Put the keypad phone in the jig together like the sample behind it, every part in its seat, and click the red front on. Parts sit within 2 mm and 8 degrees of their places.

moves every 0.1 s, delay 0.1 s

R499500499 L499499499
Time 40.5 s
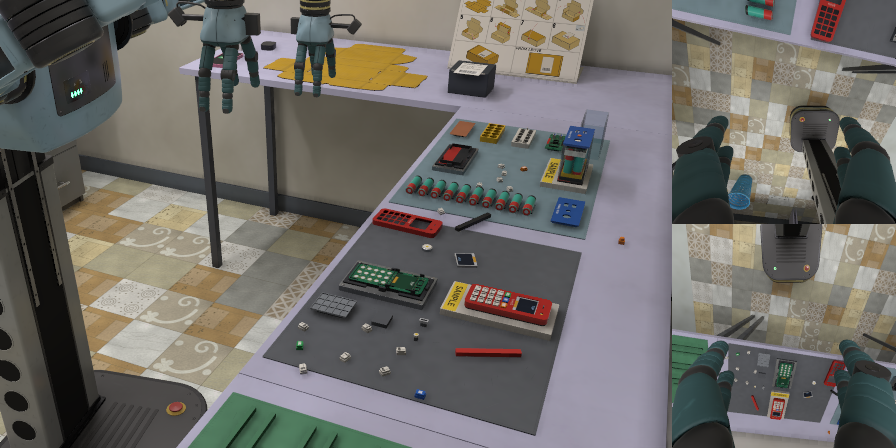C529 R458594525500600500523500597112t519434631i519566631m481566631r481434631e415553463 L490615605500600500477500403112t519566631i519434631m481434631r481566631e441571662

B502501499
B508504497
L499500500 B517508495
R501500500 B526511492
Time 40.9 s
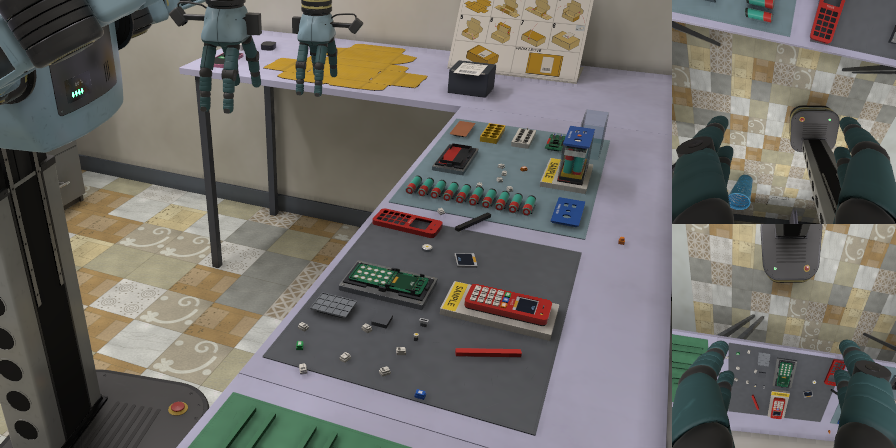C529 R461594525500600500523500597112t519434631i519566631m481566631r481434631e418553463 L493614604500600500476500403112t519566631i519434631m481434631r481566631e446571662

B534514489
B541518486
B547521485
B551522484
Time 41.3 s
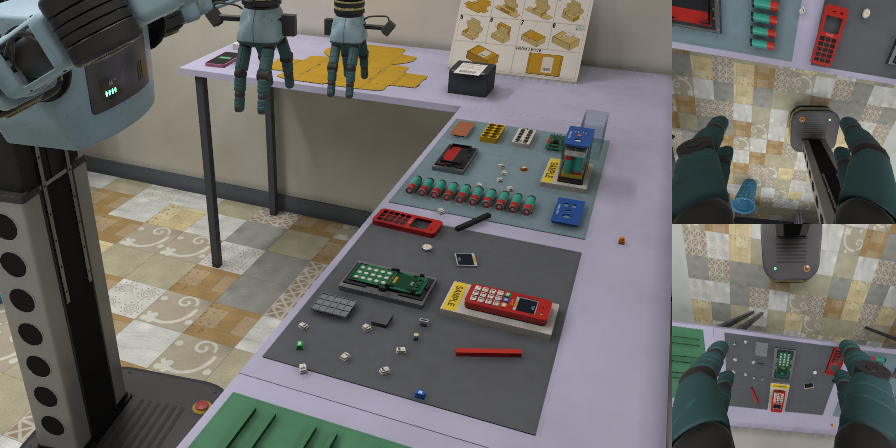C529 R477594524500600500527500596112t519434631i519566631m481566631r481434631e432553464 L513615602500600500473500404112t519566631i519434631m481434631r481566631e467571662

B555523483
B557524481
B557525481
B556524481
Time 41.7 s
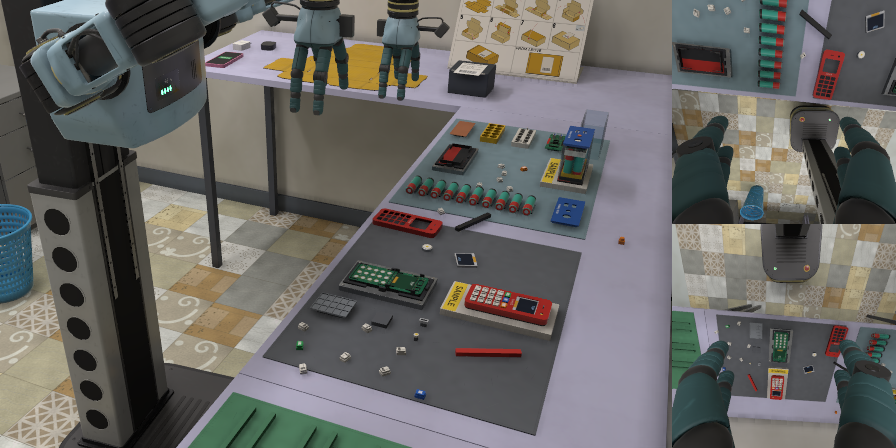C529 R500594522500600500532500595112t519434631i519566631m481566631r481434631e451553465 L540615599500600500468500405112t519566631i519434631m481434631r481566631e496571661

B554523483
R497499500 B551522484
B546520485
B539517487
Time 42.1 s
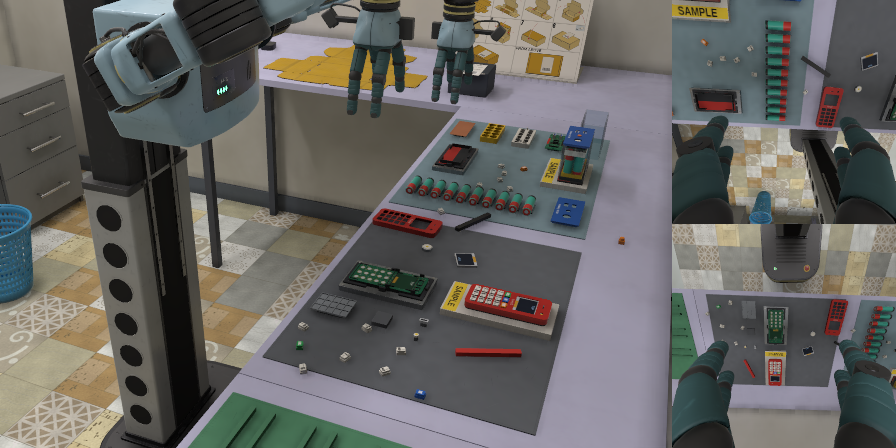C529 R521594520500600500537500593112t519434631i519566631m481566631r481434631e469552465 L564615594500600500463500407112t519566631i519434631m481434631r481566631e523571658

B532514490
B524511492
B516507494
hold
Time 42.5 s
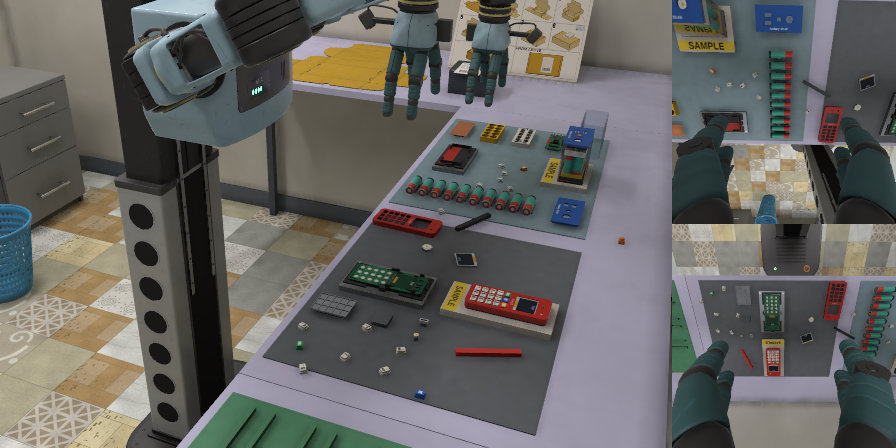C529 R532594518500600500539500592112t519434631i519566631m481566631r481434631e478552464 L576615591499600500461500408112t519566631i519434631m481434631r481566631e537571656

hold
hold
hold
hold
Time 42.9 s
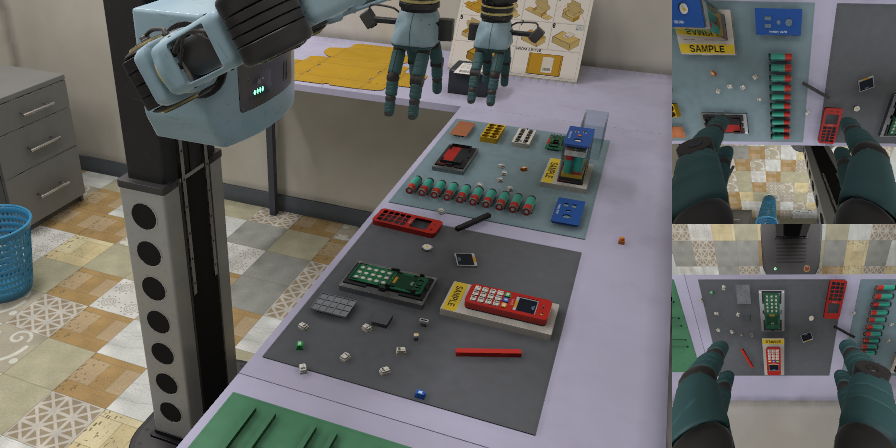C529 R531594518500600500539500592112t519434631i519566631m481566631r481434631e478552464 L575614591500600500461500408112t519566631i519434631m481434631r481566631e538571656

hold
hold
hold
hold
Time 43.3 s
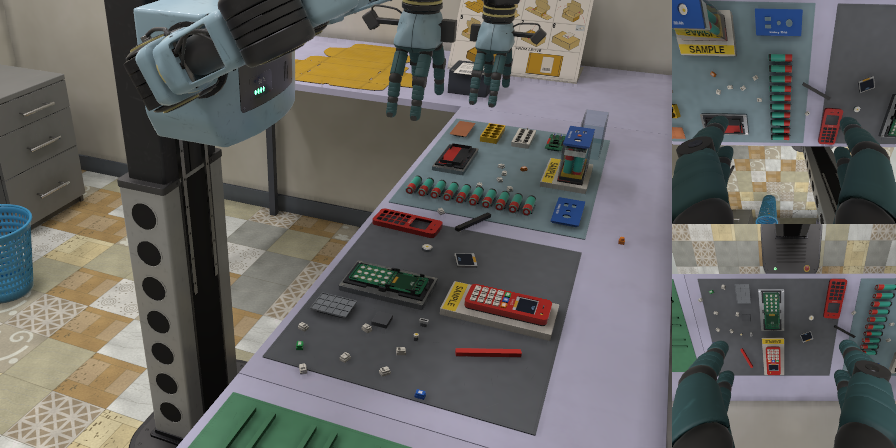C529 R532594518500600500539500592112t519434631i519566631m481566631r481434631e478553464 L576615591500600500461500408112t519566631i519434631m481434631r481566631e538571656

hold
hold
hold
hold
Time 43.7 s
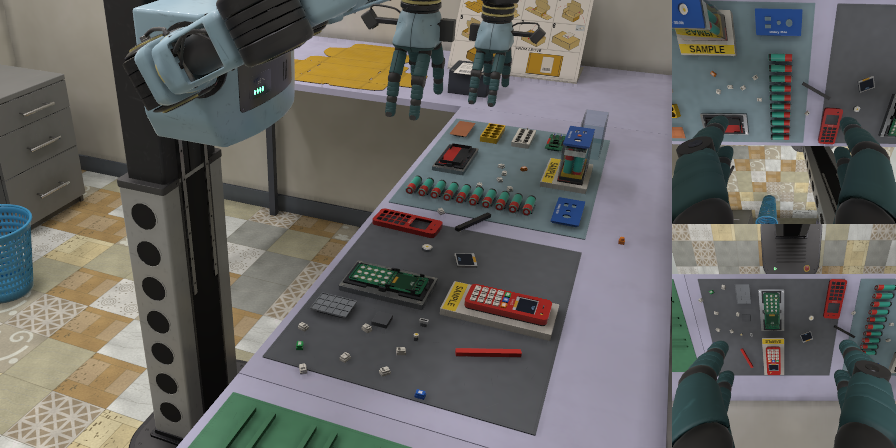C529 R531594518500600500539500592112t519434631i519566631m481566631r481434631e478553464 L576615591500600500461500408112t519566631i519434631m481434631r481566631e538571656

hold
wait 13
R497504498500496500500t500511500i500490500m500490500r500510500 L492499507501500501500t500489500i500511500m500511500r500489500
R494510496500492499500t500512500i500488500m500488500r500512500 L485499515501500502500t500488500i500512500m500512500r500488500
R491518494500486499500t500511500i500489500m500489500r500511500 L475499527502500504500t500489500i500511500m500511500r500489500
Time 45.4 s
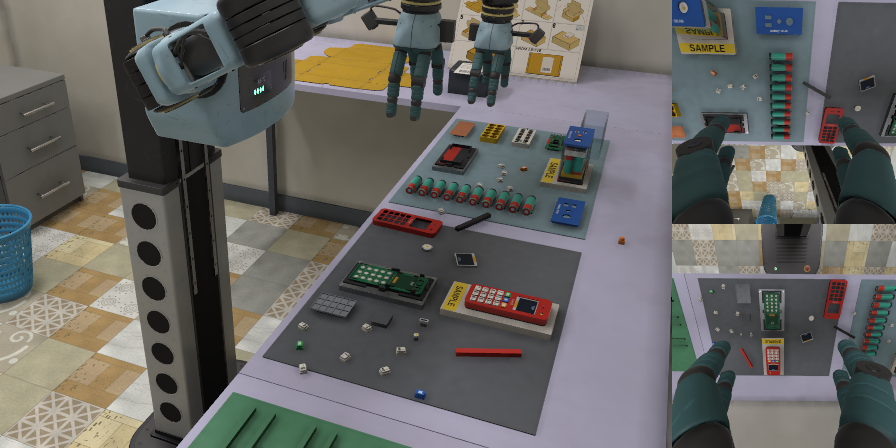C529 R531596517500600500535500594100t519443632i519559632m481559632r481441632e478553463 L575615593499600501461500408100t519558632i519441632m481441632r481559632e537572658

R488523492500482498500t500510499i500490499m500490499r500510499 L467498536502500505500t500489499i500510499m500510499r500489499
R485529490500479499500t500511499i500489500m500489500r500511500 L462498543503500506500t500489499i500511500m500511500r500489500
R483532489499478499500t500511495i500489497m500489497r500511497 L460499545503500506500t500488494i500511496m500511496r500489496
R482534488499478499500t500513487i500489490m500489490r500511490 L466501538503500506500t500486486i500512489m500512489r500488488
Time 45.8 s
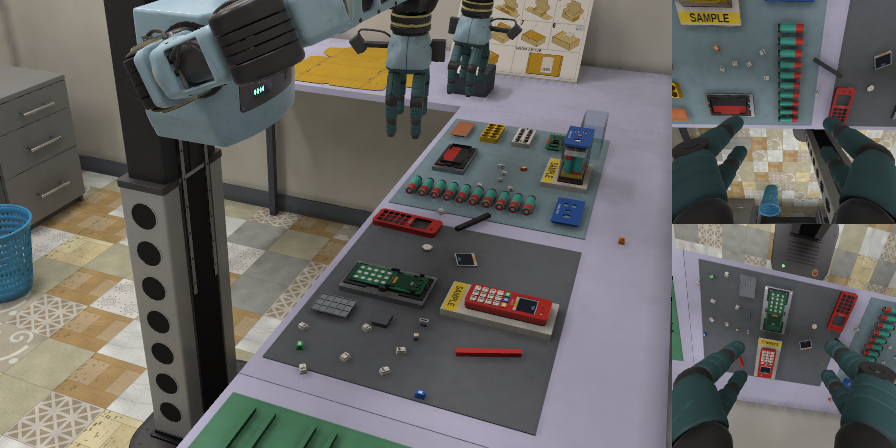C529 R527605514502600500514500599075t519456630i519547631m481547631r481453631e475559458 L563614606493600503461500408075t519544630i519453631m481453631r481546631e528575668

R482535488500478498500t500516483i500486485m500486485r500514485e484517482 L474503529t500484483i500515485m500515485r500485484
R482535487500478498500t500513485i500485483m500485483r500515483 L484503516t500487486i500515484m500515484r500485484
R482535487500478499500t500510490i500487487m500487487r500513487 L492501507501500502500t500491490i500512487m500512487r500488488
R481535487500478499500t500509494i500491490m500491490r500509490 Lt500492495i500509491m500509491r500491492
